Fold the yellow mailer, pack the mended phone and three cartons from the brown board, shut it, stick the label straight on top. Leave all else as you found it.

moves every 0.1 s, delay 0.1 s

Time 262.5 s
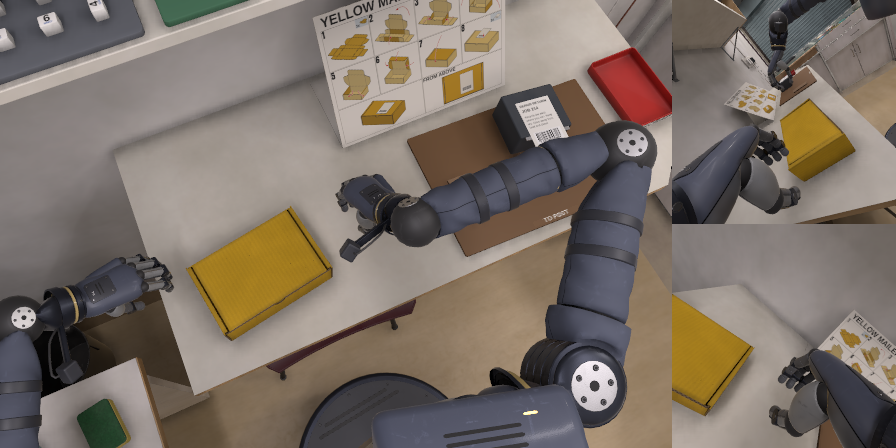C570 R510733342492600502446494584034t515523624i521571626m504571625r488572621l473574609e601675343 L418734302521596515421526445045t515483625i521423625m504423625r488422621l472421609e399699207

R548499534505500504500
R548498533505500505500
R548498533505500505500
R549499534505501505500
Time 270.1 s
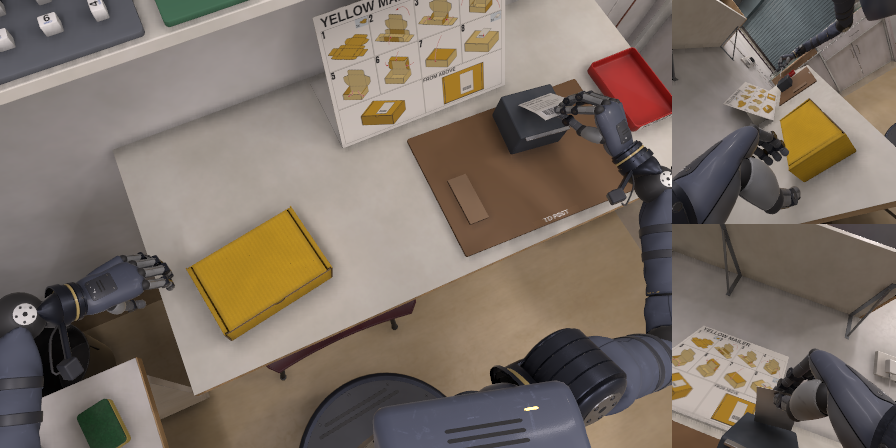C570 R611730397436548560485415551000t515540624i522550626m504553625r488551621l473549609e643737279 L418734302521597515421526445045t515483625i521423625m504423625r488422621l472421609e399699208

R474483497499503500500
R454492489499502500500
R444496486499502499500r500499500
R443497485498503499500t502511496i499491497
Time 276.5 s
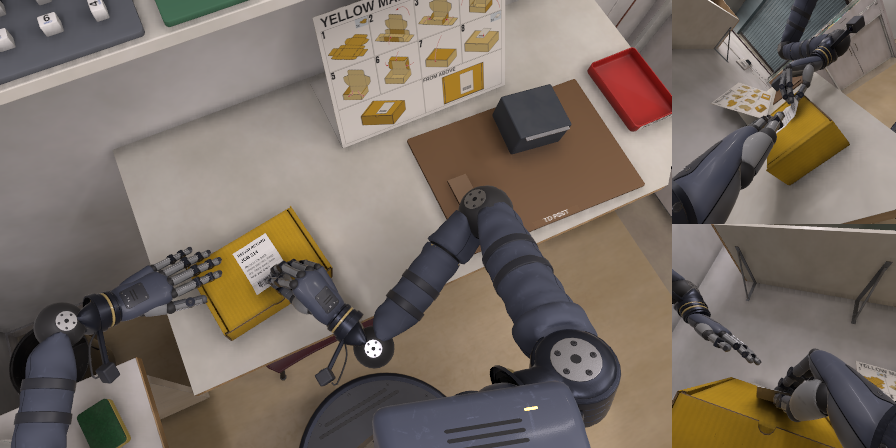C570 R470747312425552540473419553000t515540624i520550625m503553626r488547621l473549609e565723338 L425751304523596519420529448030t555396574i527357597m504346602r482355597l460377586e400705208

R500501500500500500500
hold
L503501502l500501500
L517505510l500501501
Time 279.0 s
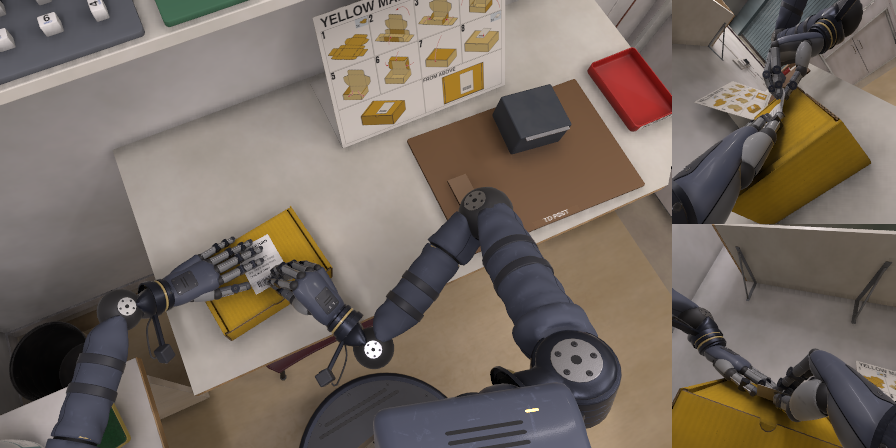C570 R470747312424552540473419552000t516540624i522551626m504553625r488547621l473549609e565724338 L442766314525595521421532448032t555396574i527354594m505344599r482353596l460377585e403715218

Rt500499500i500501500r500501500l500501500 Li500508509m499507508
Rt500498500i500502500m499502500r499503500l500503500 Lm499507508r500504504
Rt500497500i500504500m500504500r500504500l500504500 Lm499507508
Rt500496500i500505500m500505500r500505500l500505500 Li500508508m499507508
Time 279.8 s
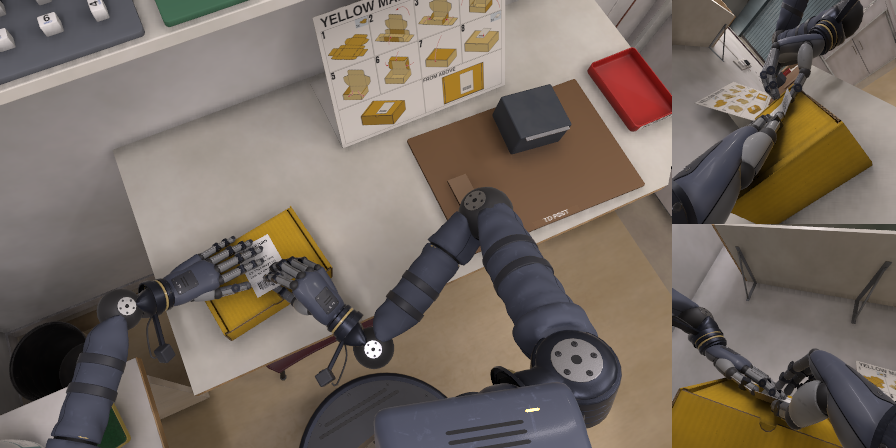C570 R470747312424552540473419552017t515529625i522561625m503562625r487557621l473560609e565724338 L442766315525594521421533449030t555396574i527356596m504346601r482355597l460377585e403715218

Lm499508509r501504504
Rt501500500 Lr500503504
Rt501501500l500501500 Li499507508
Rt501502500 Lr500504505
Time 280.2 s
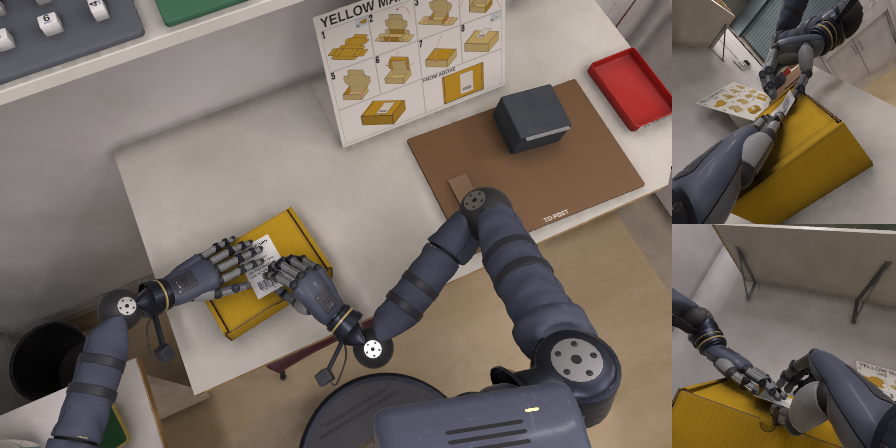C570 R470747312424552540473419552023t515525624i521563625m504563625r487563621l473565609e565724338 L442766315525594521421533449030t555396574i527357597m504346601r483356598l460377585e403715218

Rt501502500 Lr500504504
Rt501502500 Lr500503503
Rt501502500 Li499506506m499507508r500502503
Rt501502500 Lr501503503
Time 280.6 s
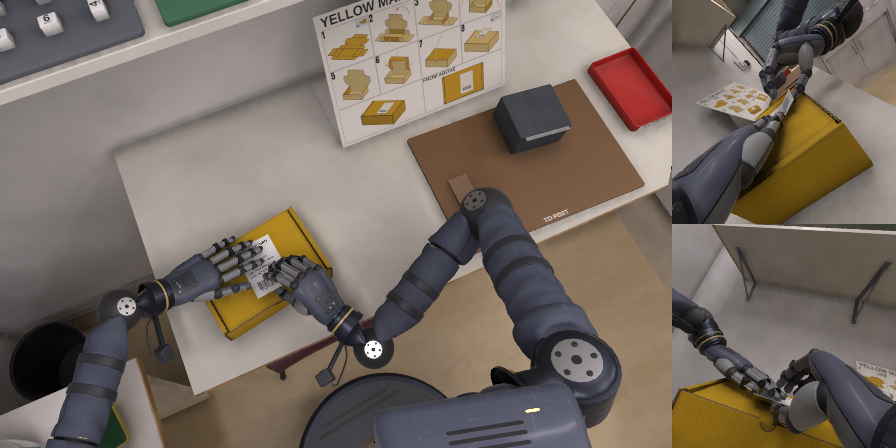C570 R470747312424552540473419552021t515527624i521563625m504563625r487563622l473565609e565724338 L442765314525594521421533449030t555396574i527357597m504346602r482356598l460377585e403715218

Rt501502500 Li500506506m499506507r500502503
R499501501 Lm499508508r500502502
R498501502
Lm500508507
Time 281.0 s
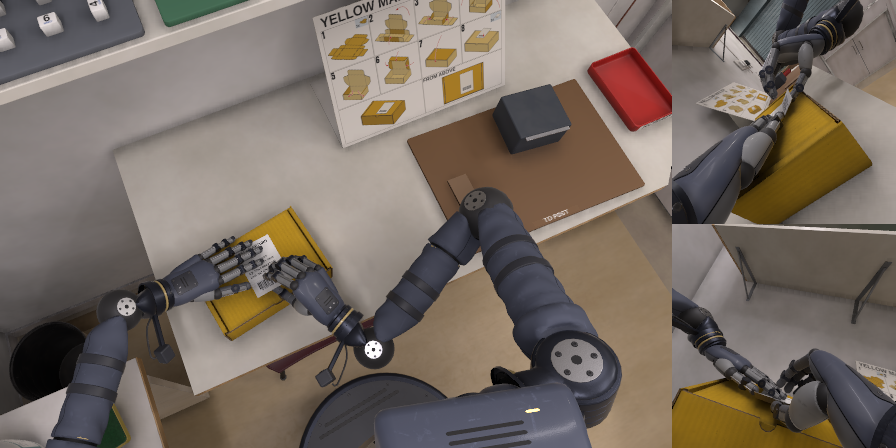C570 R470747312424552540473419552019t515529624i521563625m504563625r487563622l473565609e565724338 L442766314525594521421533449030t555396574i527357597m504346602r482355598l460377585e403715218

Lm500507507
Rt500500501 Lm500508508r501502502
Rt499501501
R500500499t499501500
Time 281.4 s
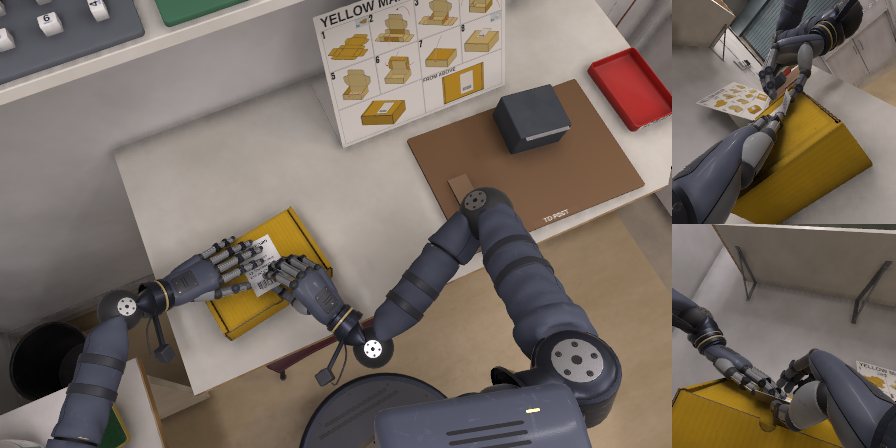C570 R470747312424552540473419552018t516530624i521563625m504563625r487563622l473565609e565724338 L442766314525594521421533449030t555396574i527357597m504346601r482355598l460377585e403715218

R501500497 Lm499509509r500502502
R503500494
R504500493
R506499491 Lr500502503
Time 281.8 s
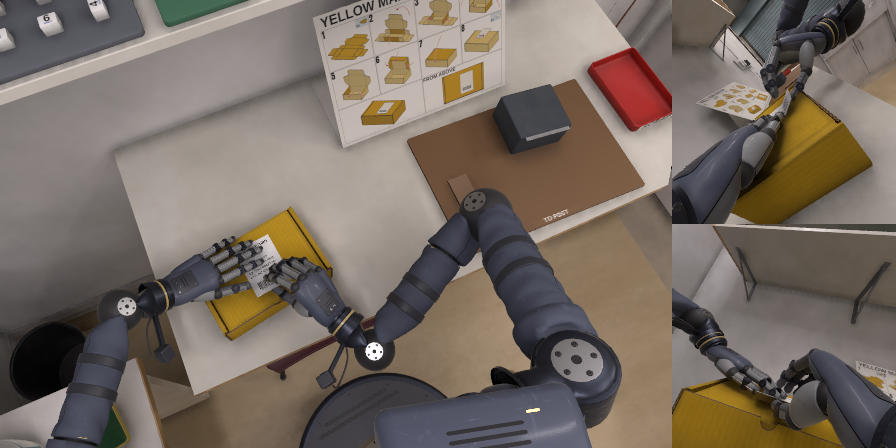C570 R470747311424552540473419553017t515531624i521563625m504563625r487563622l473565609e565724338 L442766314525594521421533449030t555396574i527357597m504346601r482356598l460377585e403715218

R508497488e504512494
R513492490e511511495 Lr500502502
R520485497 Li499506506
R522485513499499500500 Lm500509509r501501502
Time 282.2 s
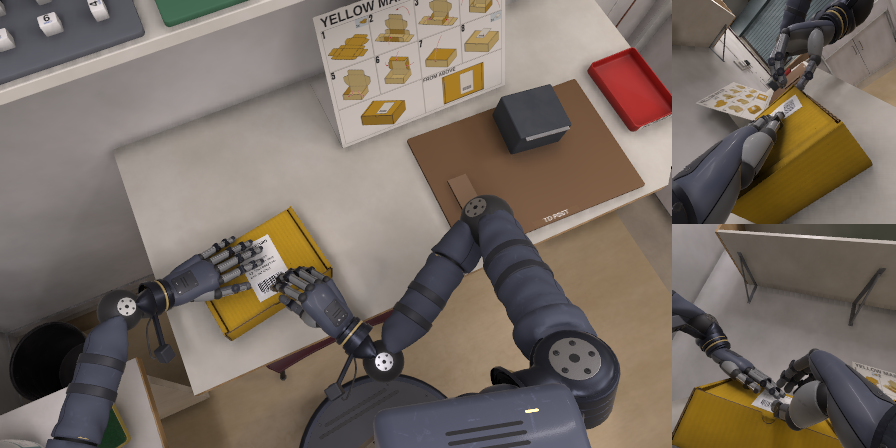C570 R475745306425552540473419553017t515531624i521563625m504563625r487563622l473565609e567728336 L442766314525594521421533449030t555396574i527357597m504346601r482355598l460377585e403715218

R516492533498498499500
R511497545498498498500 Lm500509510
R509501547497497498500e541466510 Lr500501501
R506508536 Lr500502502
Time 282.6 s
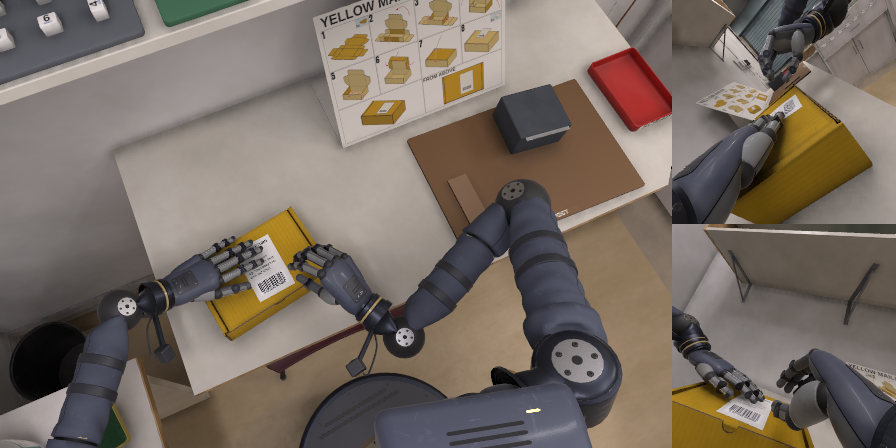C570 R482741318425554538470421553017t515531624i521563625m504563625r487563622l473565609e583719341 L442766314525594521421533449030t555396574i527357597m504346601r483355598l460377585e403715218

R503516518 Lr500501501
R500519505 Lm500509509
R499517502
R499511501 Lr499500500
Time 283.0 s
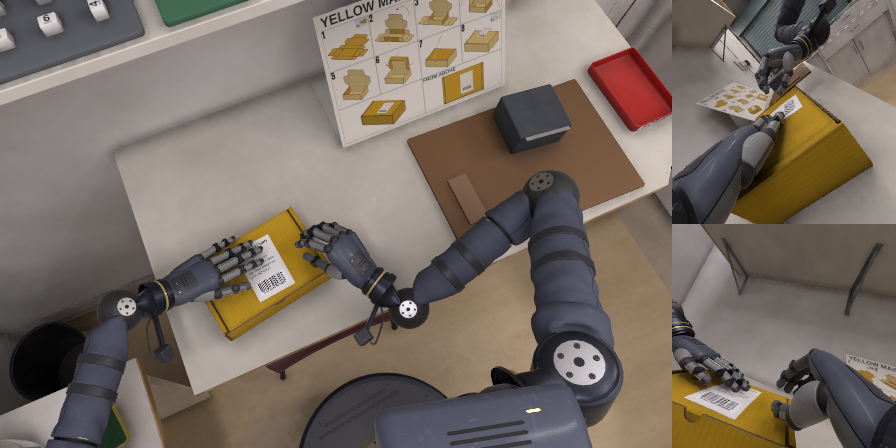C570 R484746327424555535469422554017t515531624i521563625m504563625r487563622l473565609e590715342 L442765314525594522421533449029t555396574i527357597m504346602r483356599l460377585e403715218

Lr499500499
R499502500
Rt500498501 Li500505505r500500499
Lm500509509r500500498
Rt500497501 L496507502r500500498
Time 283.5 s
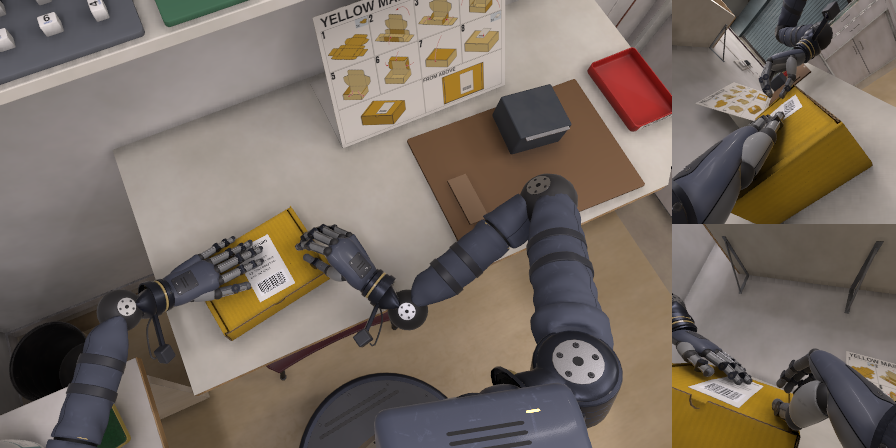C570 R484749327424555535469422554015t515532624i521563625m504563625r487563622l473565609e590716341 L442765314525594522421533449029t555396574i527357597m504346602r483356599l460377585e403715218

Rt500496501 L493505508r499499497
L496505503r498498496
Rt500495501 L507506487i498505505m497509508r498497494
L516507473i499503504r499496493
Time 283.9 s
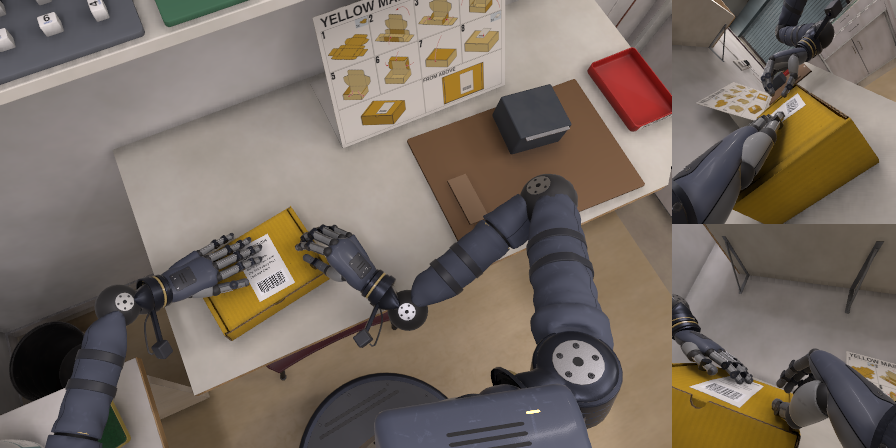C570 R484749327424555535469422554016t515532624i521563625m504563625r487563622l473565609e590716341 L442765316525594521420532449029t555396574i528358598m507347603r482356599l460377585e403715219

L520508466i501503504m501508507
Rt499494501 L520508466r500498497e496491477
L518508469i503503504
L508507473498502503500m504507508
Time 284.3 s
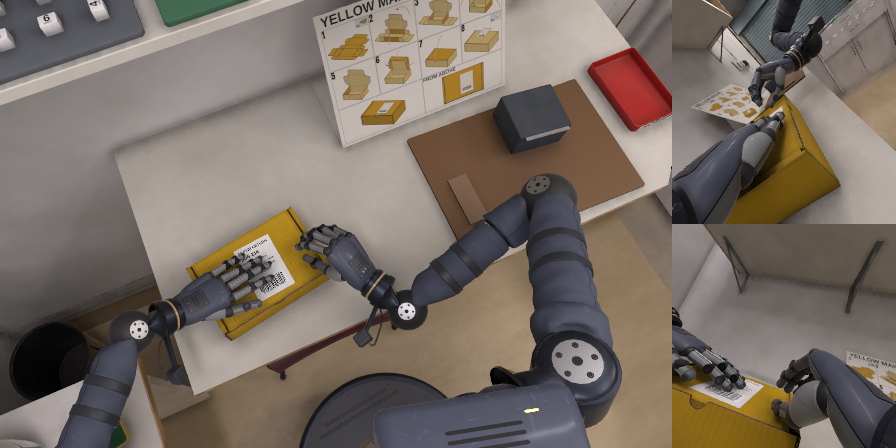C570 R484749327424555535469422554016t515532624i521563625m504563625r487563622l473565609e590716341 L449766304524595521421532447029t555396574i525357598m500348602r482354597l460377585e402712208

L492507479i503503503r501499499
R499502501t499494501 L481506493m505508509
L477505511i502503503m505509510
L477505524m503509510r500498497
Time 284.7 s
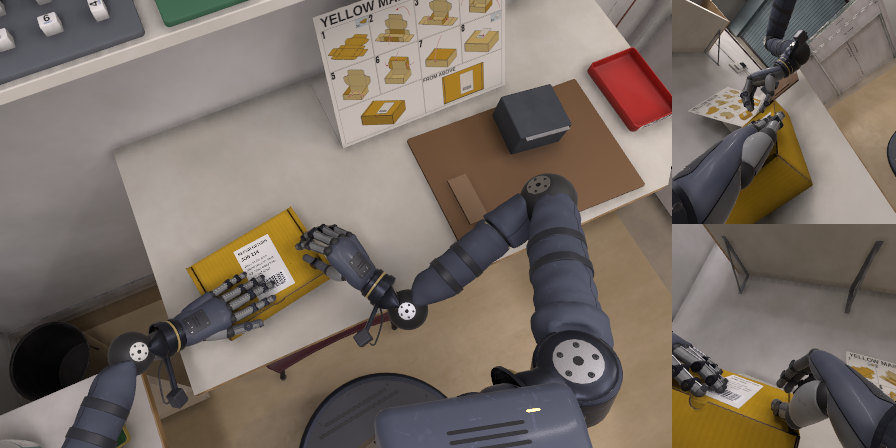C570 R484749327424555535469422554016t516532624i521563625m504563625r487563622l473565609e590716341 L448766297524595521421532448030t555396574i528357598m504346601r482354597l460377585e401711202

Rt499495500 L477505530
Rt499494500 L478505531m499509509e502503529
L479505531i497502501m498507508e502500530
L489505528i496502501m494507507r499498498
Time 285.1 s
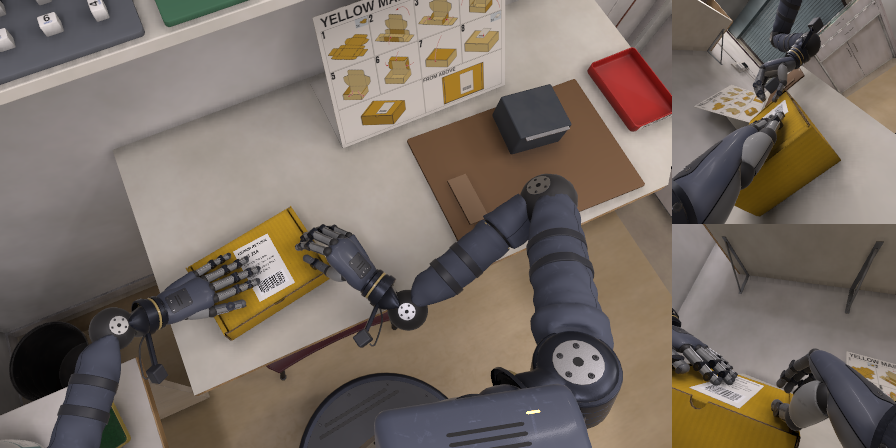C570 R484749327424555535469422554017t515531624i521563625m504563625r487563622l473565609e590716341 L440765308525594521420533450029t555396574i531358599m511347603r483355597l460377585e402713212

L506506522i496501500m493507507
Rt499494502 L519506518i495501500m492507507
Rt499494502 L524507516i496500498
L525507506i497499497m496506506r500501501
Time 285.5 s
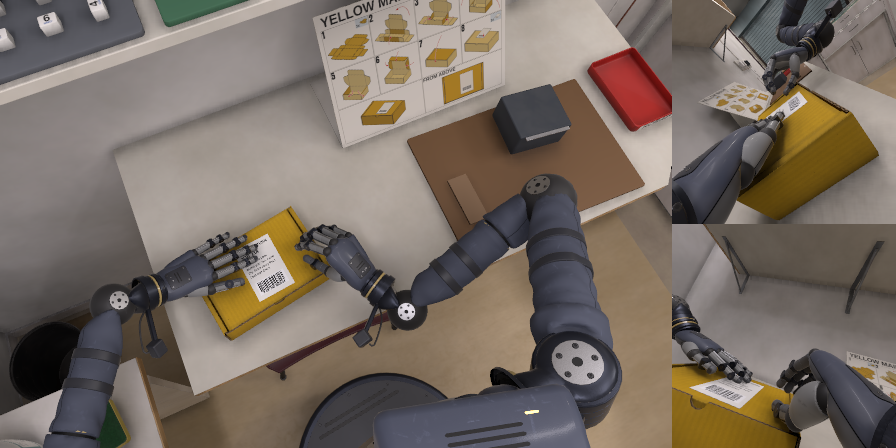C570 R484749327424555535469422554017t515531624i521563625m504563625r487563622l473565609e590716341 L441765317525594521420533449028t555396574i527358599m506348603r482353595l460377585e404715221

L523507488i499498496m497506506
L521508475i501497495m500506506r501502502e495494483
Rt498493501 L519508469i502497494m501506506e494491480
L519507468i503497493
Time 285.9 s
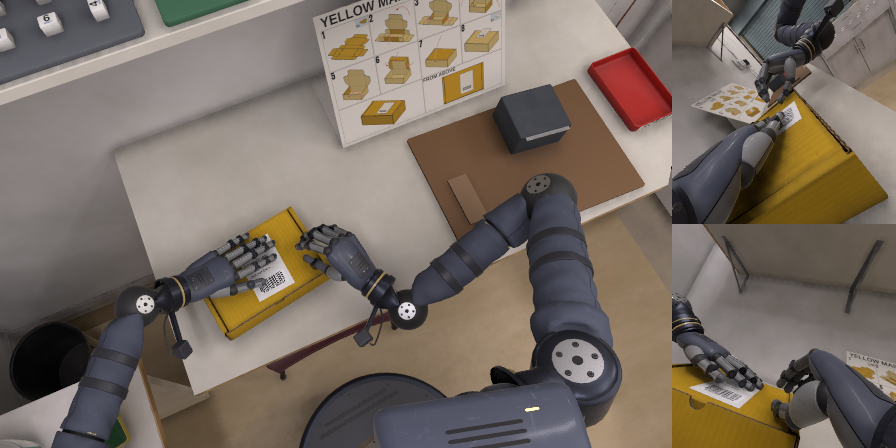C570 R484749327424555535469422555017t516531624i521563625m504563625r487563622l473565609e590716341 L450765315524595521421532448029t555396574i523357597m498347602r482354597l460377585e403715219

L518507469i503496493m504507508
L514506476i503498495m506507508
L507505487i501502503m507508509r500501501
Li501502504m508509509
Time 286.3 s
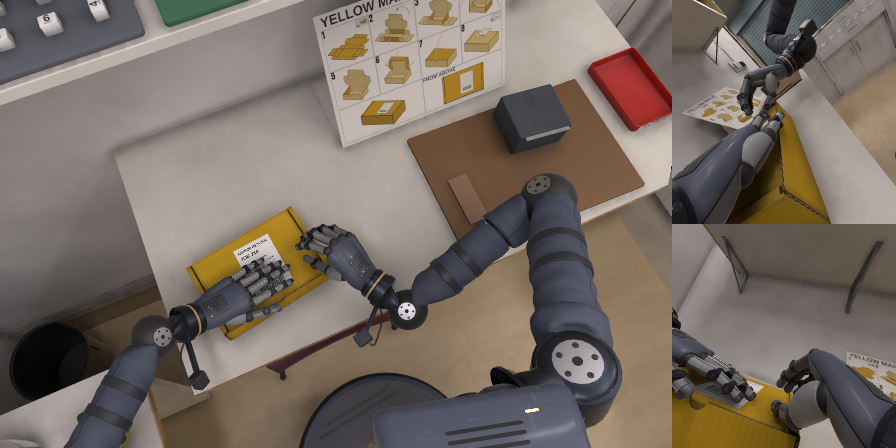C570 R484749327424555535469422554017t515531624i521563625m504563625r487563622l473565609e590716341 L458766303524595521421531448032t555396574i526353590m497346600r482354596l460377585e402712210

Li500502504r500501502
Rt498493501 Li500502503m509509510
R500500500 Lm509509510r501502502
Lm510509510r501503503
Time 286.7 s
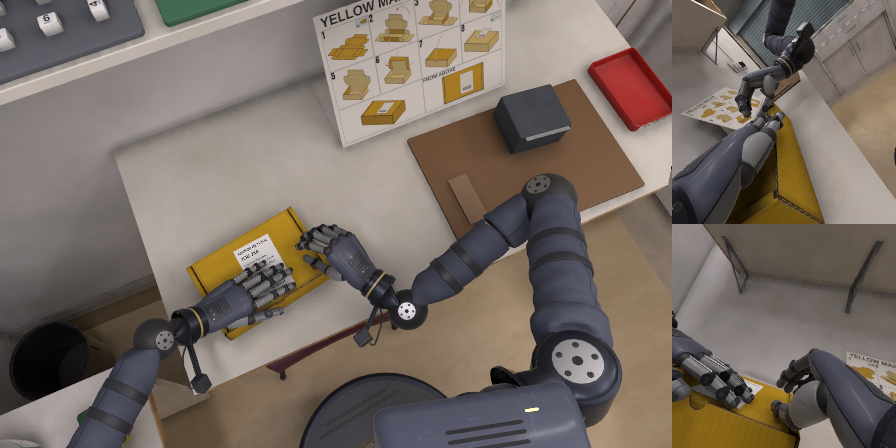C570 R484749327424555535469422555017t515531624i521563625m504563625r487563622l473565609e590716341 L458766302524595521421531448031t555396574i527355595m500346600r482354597l460377585e402712209

R499501501t498493501 Lm510510510
Rt498494501 Lr500502501
Rt498492501i500502500m500502500r500502500l500502500 Li500501502
Rt498483500i500510500m500510500r500510500l500511500 L500494497m505510510r500501501
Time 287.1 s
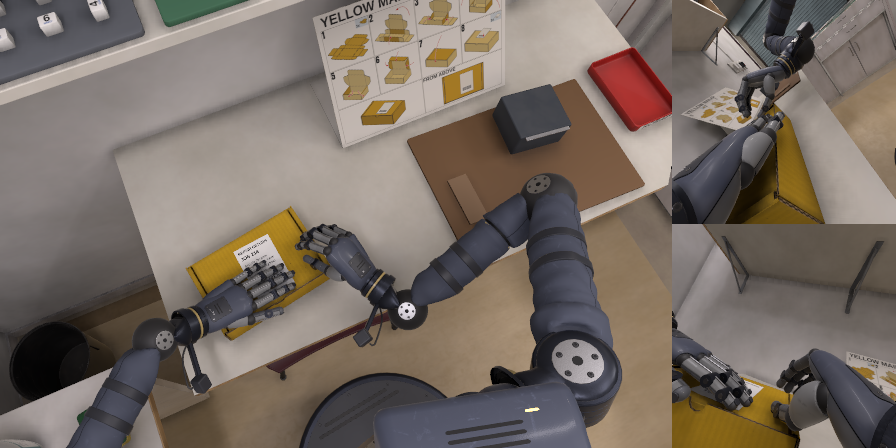C570 R484748327424555535469422555019t515529624i521563625m504563625r487563622l473565609e590716341 L458766303524595521421532448030t555396574i527356596m506346601r483355597l460377585e402712209

Rt498474499i500517500m500517500r500517500l500513500 L499478497r500502503
R499493503t498471499l500512500 L492468495i500499499r500500501
R498482507t499470499l500508500 L482467489i500498497m497497498r500499499
R504475516t499475499 L470474481m494492493
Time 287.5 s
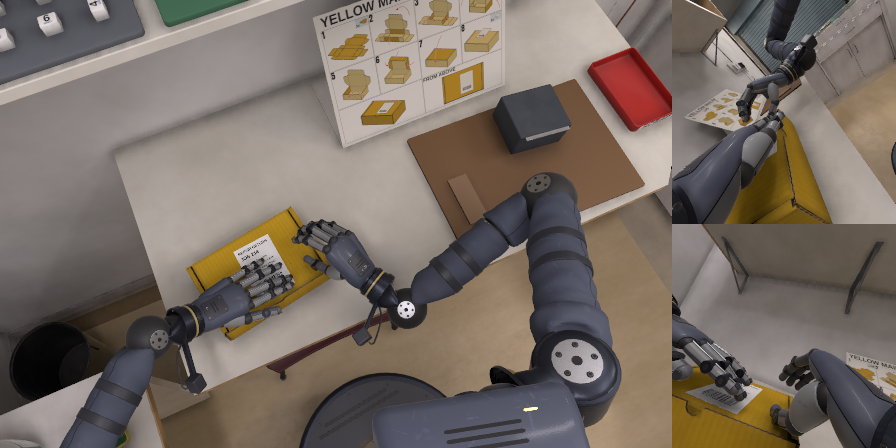C570 R484746328424555535469422554043t515520624i521578626m504578625r487578622l473578609e590715342 L457758301523595520420530448025t555396574i527357597m511356611r483357599l460377585e401708208

R515472528t499486498 L460482474m494492492
R525474536t501508501e544467496 L455486471i500499498
R531478540t501515502e550468490 L455487470i500499498
R534481542t501515502e551474483 L454488471i500499498
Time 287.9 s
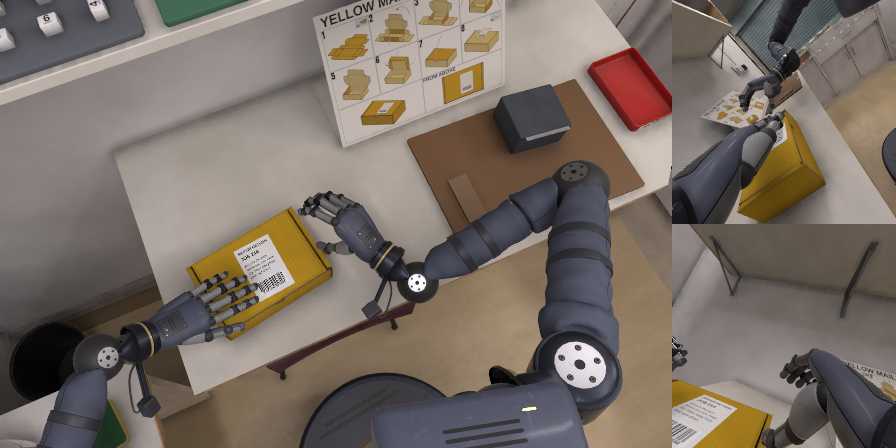C570 R489736339424555535468422554068t514498623i521581625m504581625r487581622l473582609e603704342 L441749290522595520420530448029t555396574i527357598m505347603r483355597l460377585e400702194

R534482542e548478479 L454488471
R523487530t500504500 L468491480
R509494512500500500500 L487497492
hold
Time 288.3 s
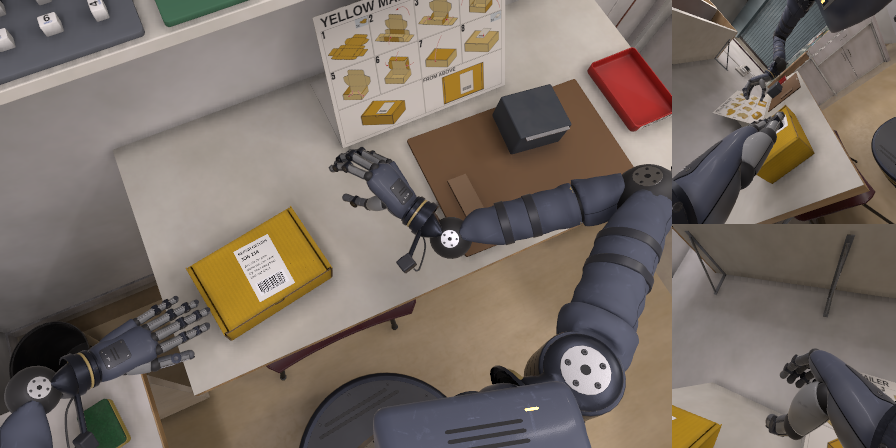C570 R502728355424555535469422554053t515512625i521581625m504581625r487581622l473583609e621695335 L423743279522595520420530448029t555396574i526359600m504347602r483355597l460377585e402696183

L499502501
R500501500
hold
hold
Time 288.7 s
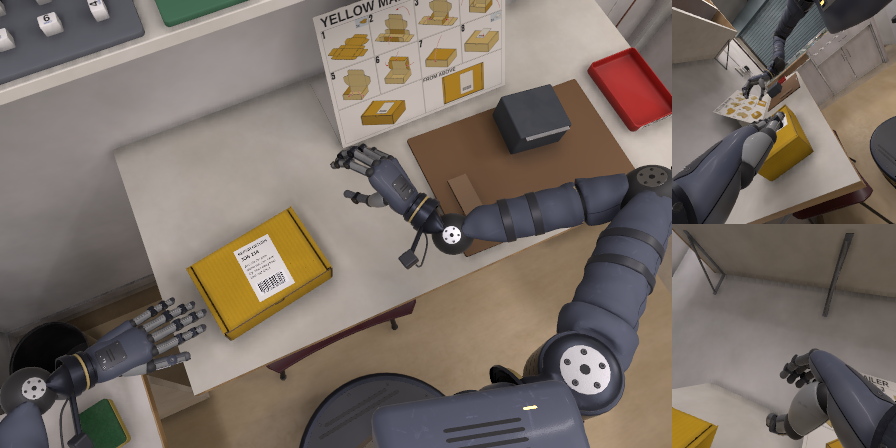C570 R502728356424555535468422555052t515513625i521581625m504581625r487581622l473583609e622694334 L422744279523596519420529448029t555396574i526359600m504347602r483355597l460377585e402696183

hold
hold
L501500499
L501500499
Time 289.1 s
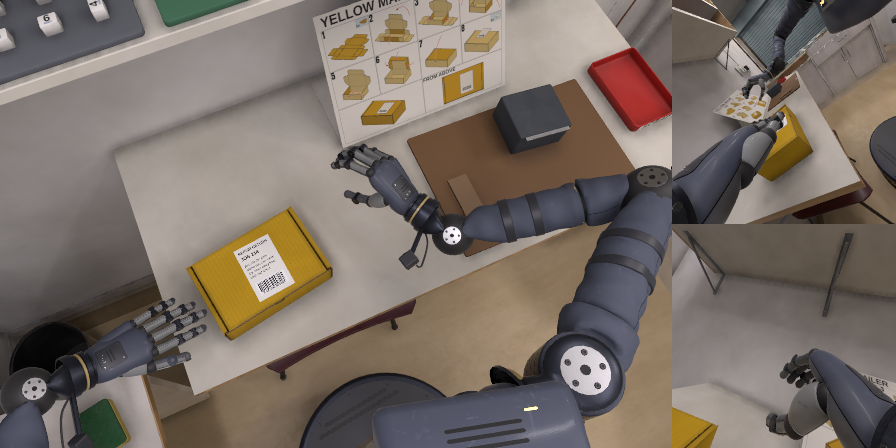C570 R502728356424555535469422555052t515513625i521581625m504581625r487581622l473583609e622695334 L422744278522596519420529448029t555396574i526359600m504347602r483355597l460377585e402696183

hold
hold
hold
hold
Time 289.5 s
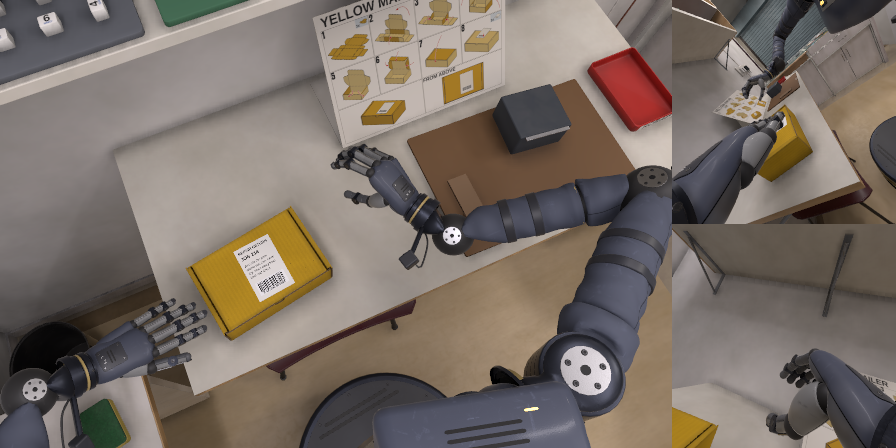C570 R503728356424555535469422555052t515513625i521581625m504581625r487581622l473583609e622695334 L423744278522596519420529448029t555396574i526359600m504347602r483355597l460377585e402696183

hold
hold
hold
hold
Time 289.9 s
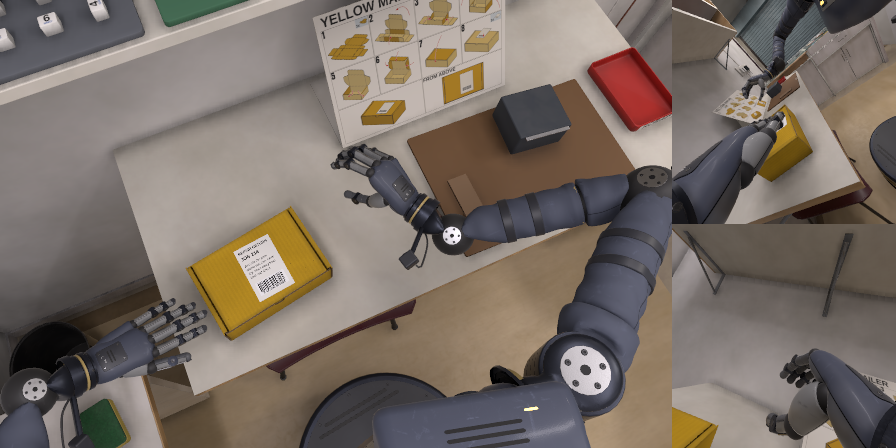C570 R503728356424555535469422555052t515513625i521581625m504581625r487581622l473583609e622695334 L423744278522596519420529448029t555396574i526359600m504347602r483355597l460377585e402696183

hold
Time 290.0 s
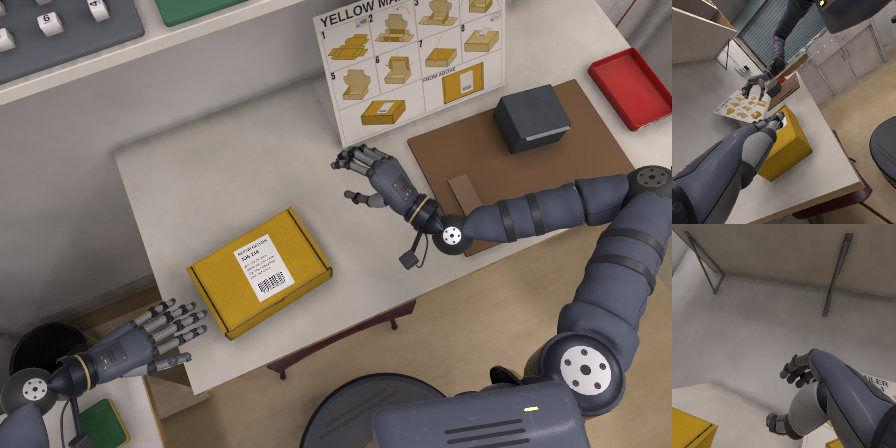C570 R502728356424555535469422555052t515513625i521581625m504581625r487581622l473583609e622695334 L423744278522596519420529448029t555396574i526359600m504347602r483355597l460377585e402696183

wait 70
Li500498497
hold
hold
hold
hold
Li501498497
hold
hold
hold
Li500497497
hold
Li500497496
Li500498497
Li500500499
hold
Li500501501
hold
hold
hold
hold
hold
hold
hold
hold
hold
hold
hold
hold
hold
hold
hold
hold
hold
hold
hold
hold
hold
hold
hold
hold
hold
hold
hold
hold
hold
hold
hold
hold
hold
hold
hold
hold
hold
hold
hold
hold
hold
hold
hold
hold
hold
hold
hold
hold
hold
hold
hold
hold
hold
done
